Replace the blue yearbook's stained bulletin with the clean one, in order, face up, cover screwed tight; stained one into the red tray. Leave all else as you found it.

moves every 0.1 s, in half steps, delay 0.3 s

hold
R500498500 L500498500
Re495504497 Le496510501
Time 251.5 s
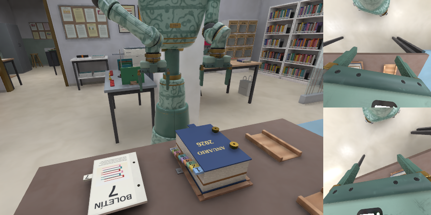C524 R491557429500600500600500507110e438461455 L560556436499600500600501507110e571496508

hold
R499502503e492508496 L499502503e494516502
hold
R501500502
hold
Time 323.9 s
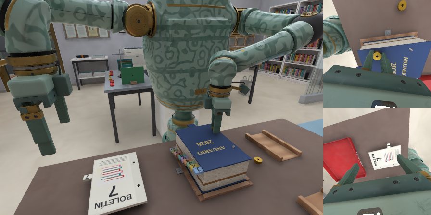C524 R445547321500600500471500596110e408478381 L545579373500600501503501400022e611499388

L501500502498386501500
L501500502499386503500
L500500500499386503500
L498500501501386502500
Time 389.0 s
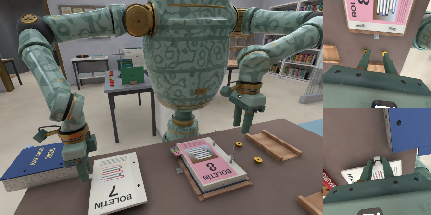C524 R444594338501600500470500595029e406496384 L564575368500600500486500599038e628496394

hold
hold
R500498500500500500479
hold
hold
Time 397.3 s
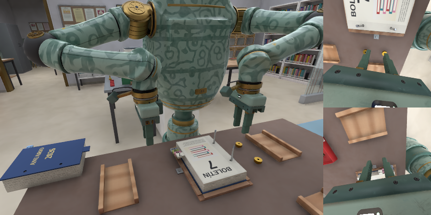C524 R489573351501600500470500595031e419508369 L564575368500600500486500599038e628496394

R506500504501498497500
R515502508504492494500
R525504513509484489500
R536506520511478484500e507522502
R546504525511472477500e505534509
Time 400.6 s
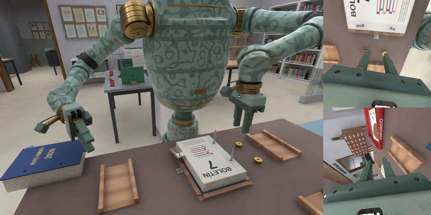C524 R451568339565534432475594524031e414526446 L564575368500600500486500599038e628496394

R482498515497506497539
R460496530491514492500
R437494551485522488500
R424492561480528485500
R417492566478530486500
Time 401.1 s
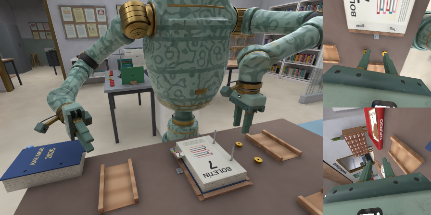C524 R450568340564533431476594523031e415526447 L564575368500600500486500599038e628496394

R415494567478530486500
R417496572482528489500
R419500580482524491500
R423504585485522494500
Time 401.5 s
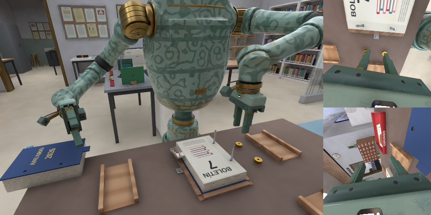C524 R434567352553518417489598515070e429531462 L564575368500600500486500599038e628496394

R429508583488520496500
R441508570492516496500
R455506553495510497500
R474502530497506499500
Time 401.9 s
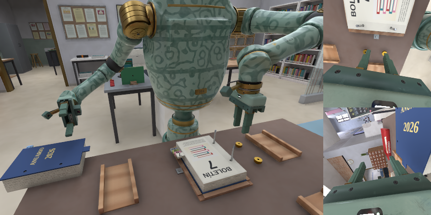C524 R417567368537505407497600504070e439533469 L564575368500600500486500599038e628496394

hold
hold
hold
hold
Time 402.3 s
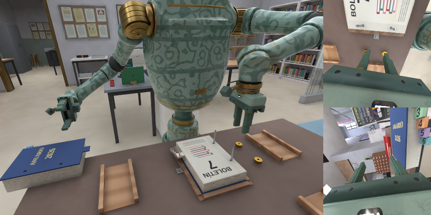C524 R407569380529500404499600500070e441532471 L564575368500600500486500599038e628496394

hold
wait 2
R501524502
R501550502
R500570500
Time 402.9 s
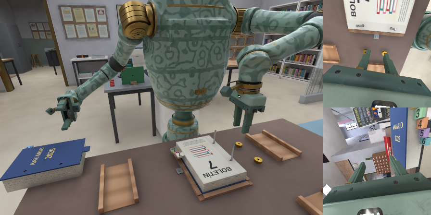C524 R408568380529500404499600500070e442532471 L564575368500600500486500599038e628496394

R500582500
R500588500
R501584496
R497562478
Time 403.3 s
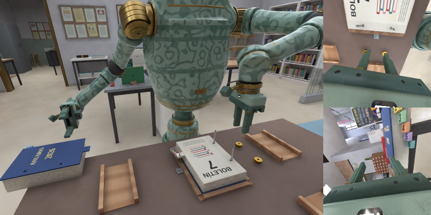C524 R408579380529500404499600499070e441536467 L564575368500600500486500599038e628496394

R491536461
R489516449500500500500
R487504449
R488500451
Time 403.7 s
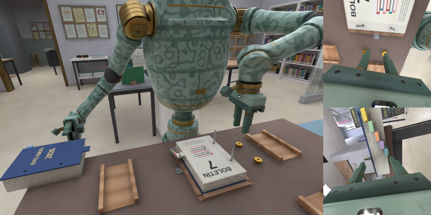C524 R407594377529499404499600499070e438544456 L564575368500600500486500599038e628496394

R490498457
R496500474500500500500
hold
R500500500
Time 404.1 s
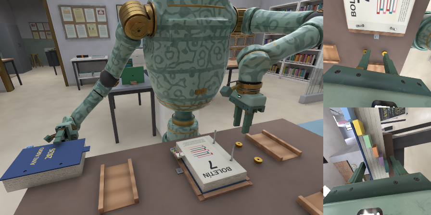C524 R405596366529499404499600499070e435547447 L564575368500600500486500599038e628496394

R500498500500500500470
hold
hold
hold
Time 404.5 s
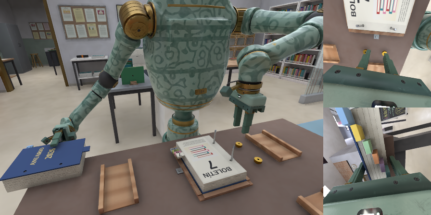C524 R404596364529499404499600499070e434547445 L564575368500600500486500599038e628496394

hold
hold
hold
hold
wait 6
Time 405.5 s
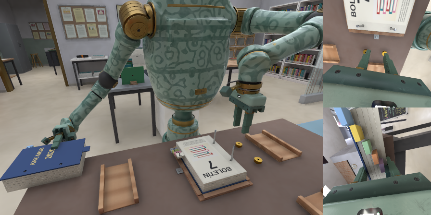C524 R404596364529499404500600499049e434548445 L564575368500600500486500599038e628496394

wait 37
R501494502
R501488502498500501500
R501484502496500501500
R499478503494500500500
R501458502
R502434499
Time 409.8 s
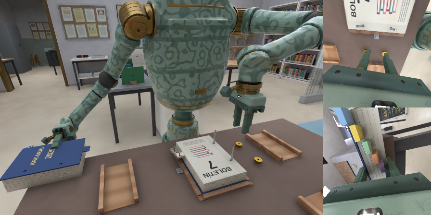C524 R404595364529500404500600500049e434547445 L564575368500600500486500599038e628496394

R506410498e513480546
R512400498491496499500e511476547
R536402494491488499500
R566416489491478499500
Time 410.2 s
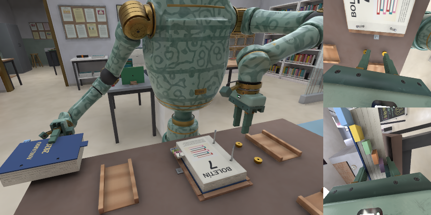C524 R404588364529501404499600501049e435545451 L564575368500600500486500599038e628496394

R595440481493468498500
R611460478493462498500
R618472475493460498500
R618474475493462498500
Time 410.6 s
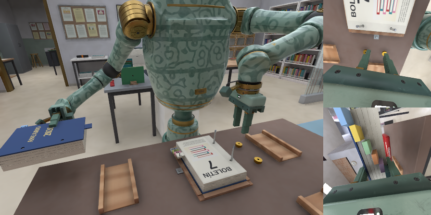C524 R413571363538501408499600501049e436538461 L564575368500600500486500599038e628496394

R621474476493462498500
R620474479495462497500
R620474479494460496500
R617476478494460496500
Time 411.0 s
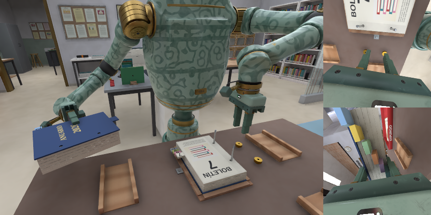C524 R437567357563502422498600501049e432536460 L564575368500600500486500599038e628496394

R614478483494460496500
R612478488494462496500
R609482493496462495500
R606486496496462495500
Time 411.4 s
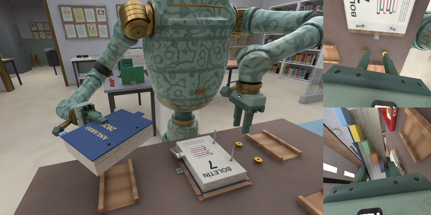C524 R461564353582503443497600502049e427536453 L564575368500600500486500599038e628496394

R603488499496460495500
R600490502496460495500e499526422
R599492505497462497500e507528420
R599492505497462497500
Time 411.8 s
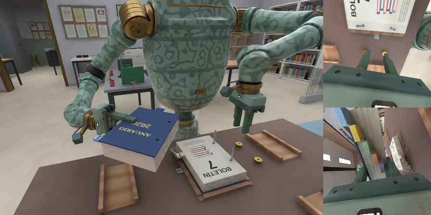C524 R483563352595505468496600501049e421538440 L564575368500600500486500599038e628496394

R599490505496462495500
R599490505498462494500
R597492506498462494500
R592494505498464494500
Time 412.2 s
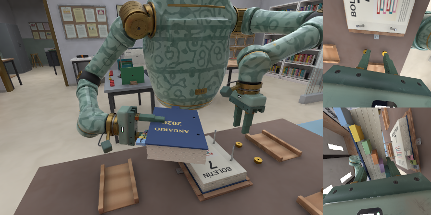C524 R504563353600507497493600500049e421542423 L564575368500600500486500599038e628496394

R571500504498474494500
R547508501500484494500
R522504501
R509496501499498492500
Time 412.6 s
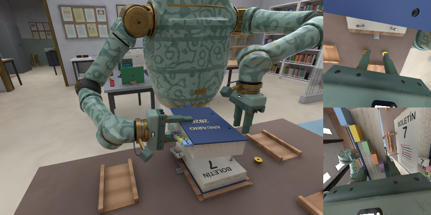C524 R523564354597509524491600498049e428547402 L564575368500600500486500599038e628496394

hold
hold
hold
hold
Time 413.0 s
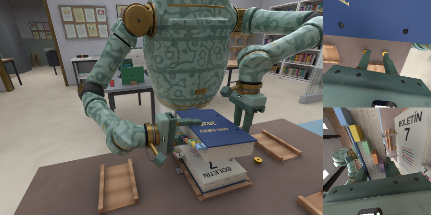C524 R527566354595509529492600497049e432549397 L564575368500600500486500599038e628496394

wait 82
R499494504
R500498506
R500498506
hold
hold
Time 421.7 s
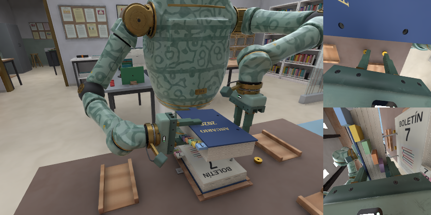C524 R527566354595509529492600497049e433549397 L564575368500600500486500599038e628496394

hold
hold
hold
hold
hold
hold
hold
hold
hold
hold
hold
R501490504
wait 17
R501494502502498493500
R501498502
R501502502
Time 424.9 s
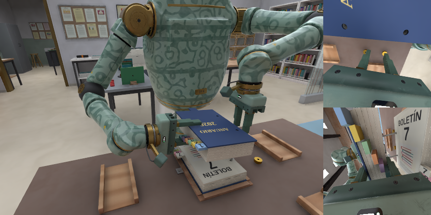C524 R527567355595509529492600497049e433549397 L564575368500600500486500599038e628496394

R501504504
R501504504500500494500
R501502504
R501502502
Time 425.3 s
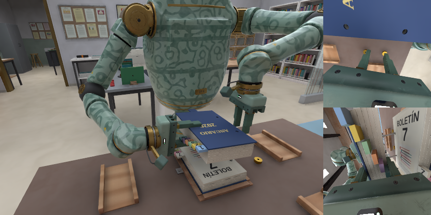C524 R527568354595509529492600497049e433549396 L564575368500600500486500599038e628496394

R501504502
R501504502
R501502502
R501502504
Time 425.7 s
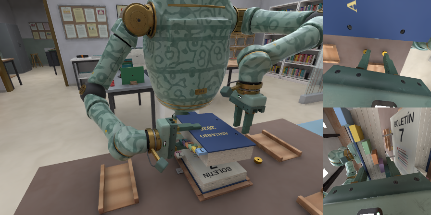C524 R527571355595509530492600496049e434550397 L564575368500600500486500599038e628496394

R501502504
R501502504
R501502504
R501504504
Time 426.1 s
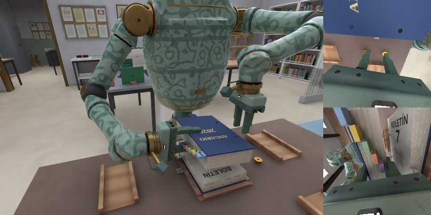C524 R527573355595509529492600496049e435550397 L564575368500600500486500599038e628496394

R501504502
R501502502
R501502502
R501504504
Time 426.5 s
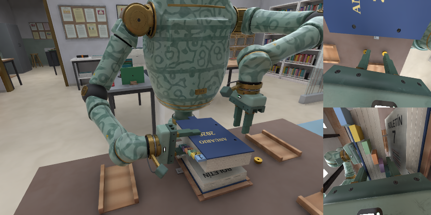C524 R527576355595509529492600496049e435551397 L564575368500600500486500599038e628496394

R501504502
R501502502
R501502502e514510504
R501502504
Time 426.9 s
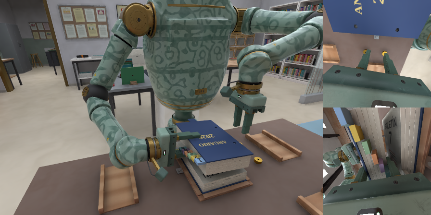C524 R527578355595509529492600496049e436551396 L564575368500600500486500599038e628496394

R501504504
R501502504
hold
hold
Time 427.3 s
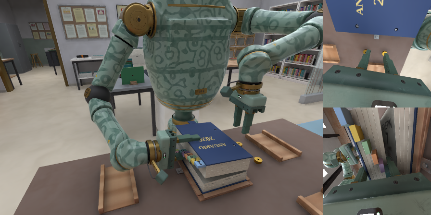C524 R527581355595509529492600496049e438552397 L564575368500600500486500599038e628496394

hold
R501492502
hold
hold
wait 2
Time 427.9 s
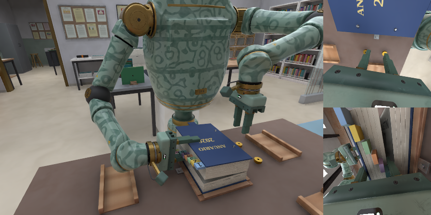C524 R527582355595509529492600496049e438552397 L564575368500600500486500599038e628496394

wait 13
R503490503501500496510 L503498508500476500500
R505492503499502498506 L506498513500450500500
R505500503499502503500 L510498518500426500500
R505498503499502503500 L513500519500408500500
L515498520498400501500
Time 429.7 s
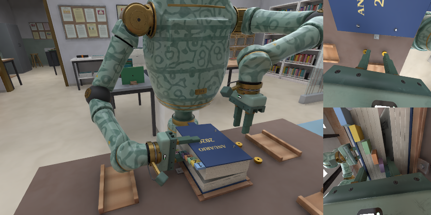C524 R527581355595508530492600497058e438552397 L564575368500600500480500598038e628496394

L514498523499398503500
R494498500500500500500 L514498523499396503500e510476505
R484496497 L514500523501396502500
R477494493 L513498521500398500500
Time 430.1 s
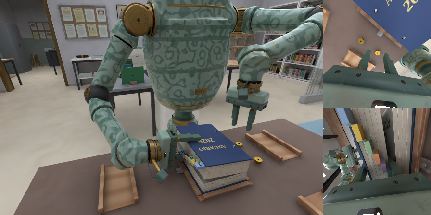C524 R528581355595511528490599496055e437552397 L567575372500600500427500569038e630492395

R472494492 L511500521500398500500
R470494493 L511500521501398502500
R468496494499500503500 L511502520501398502500
R470496493 L510506516500396500500
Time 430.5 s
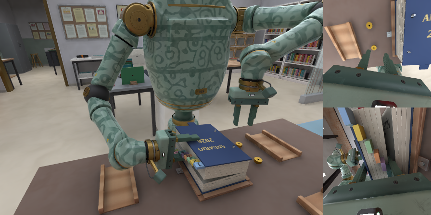C524 R526581354595511528490599496055e436551397 L570575376500600500400500501038e632488396

R472496492499500503500 L504510511500396500500
R481504494498500507500 L501516508500398500500
R496516499496500512510 L501522504501398502500
R503522503493500517500 L501524502499398503500
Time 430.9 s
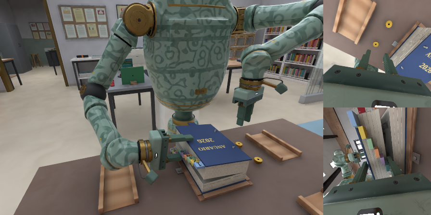C524 R521580353595512528489599495055e434549397 L572576380500600500425500434038e633486397

R501522502494500519500 L500524500498398501500
R482514497497500516500 L500522500500398500500
R461502490497500511500 L500524500501396502500
R449478487497500509500 L501524502499396503500
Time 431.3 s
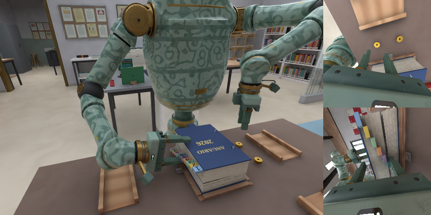C524 R519583352594520528482598493066e432548396 L572580381500600500489500401038e632487396

R447452486498500507500 L500524500498398501500
R444428483 L500522500500398500500
R444416483 L499524503501398502500
R453422484e464456499 L500524500499398503500
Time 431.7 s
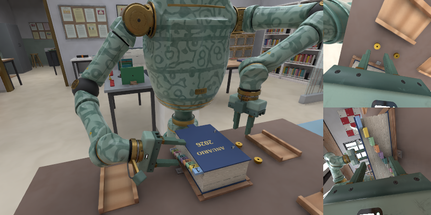C524 R513583350592529527473596490065e427544395 L572586381500600500559500420038e631490396

R465442491500498500500e475468500 L500522500498398501500
R482468496 L501522502501396502500
R493488498 L500522500501400502500
L502520499498416501500
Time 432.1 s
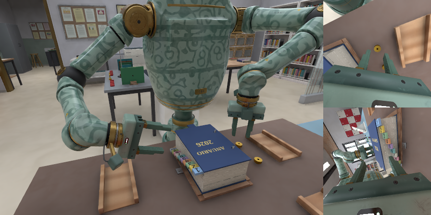C524 R502568347591531527471595490065e418533394 L572591380500600500598500480038e630493395

L501514502498436501500
L501506502500464500500
L500502500500486500500
hold
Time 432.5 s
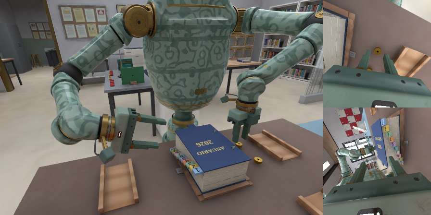C524 R499564346591531528471595490065e416531394 L572595380500600500588500547038e629497395

hold
hold
hold
hold
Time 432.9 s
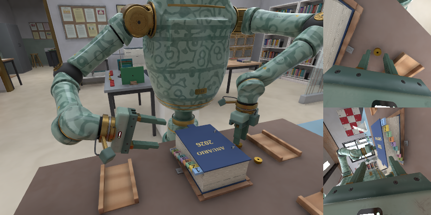C524 R499564346591531528471595490065e416531394 L572596380500600500579500561038e629498395

L501510502
L503522503
L503528503
L503526501
L500518500e499520504
Le501512504
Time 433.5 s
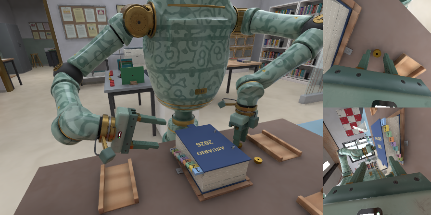C524 R499564346591531528471595490065e416531394 L573599381500600500580500561038e629500396

hold
hold
L500498500500500500477
hold
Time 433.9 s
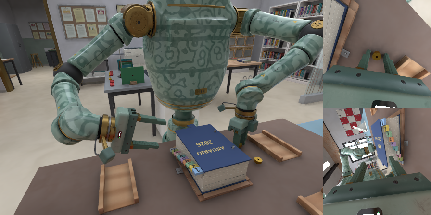C524 R499564346591531528471595490065e416531394 L573603381500600500580500561038e629504396

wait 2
L500496500
L498476501500496500500
L498450501500492500490
L499420503500486500500
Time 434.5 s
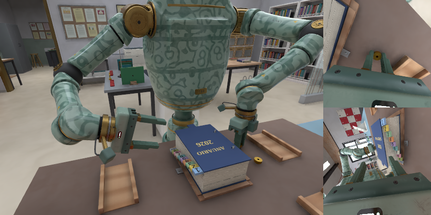C524 R499564346591531528471595490065e416531394 L573602381500600500580500561022e629504396

L498400501500484500500
L496392499500482500500
L484396497500480500500
L454418490503478501500
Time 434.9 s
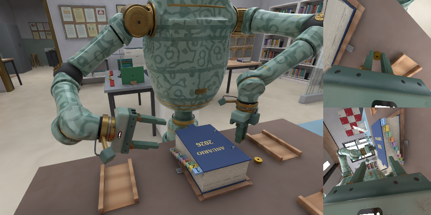C524 R499564346591531528471595490065e416531394 L572593381500600500576500565022e631497396

L424442481503478501500
L404470473500480500500
L400490472498482501500
L415498478498486501500
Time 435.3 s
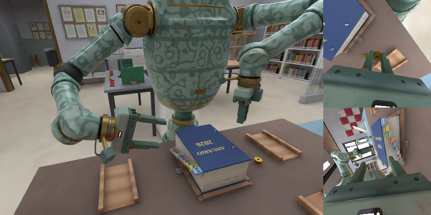C524 R499564346591531528471595490065e416531394 L569573380500600500566500575022e630481395

L435500484501490502500
L465500491501494502500
hold
L500498500
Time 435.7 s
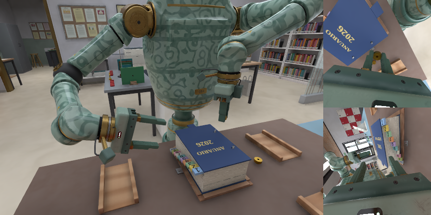C524 R499564346591531528471595490065e416531394 L550569374501600500556500583022e612479387

hold
hold
L500500500
hold
